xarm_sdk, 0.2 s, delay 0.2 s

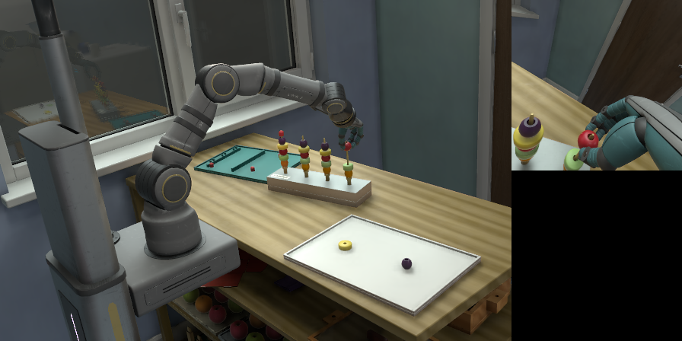R 631 -23 170, 1 33 -95, 100 -4 -1, 18, tips 12 23 104, 21 53 105, 5 53 105. Base. Camera -477 -1148 746, 53 76 -37, 79 -61 -12
arm.set_servo_cartesian([631.4, -22.7, 170.3, -179.6, -19.0, 87.5])
arm.set_gripper_position(189)
arm.move_thumb(12.1, 22.8, 104.4)
arm.move_index(20.7, 53.3, 105.4)
arm.move_middle(4.9, 53.4, 104.6)
base.move(0.0, 0.0, 0.0)

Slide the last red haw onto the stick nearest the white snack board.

arm.set_servo_cartesian([631.2, -23.0, 122.9, -179.5, -18.9, 87.5])
arm.set_gripper_position(33)
arm.move_thumb(14.2, 36.4, 100.5)
arm.move_index(18.8, 43.3, 102.4)
arm.move_middle(4.8, 50.0, 103.5)
base.move(0.0, -0.1, 0.0)
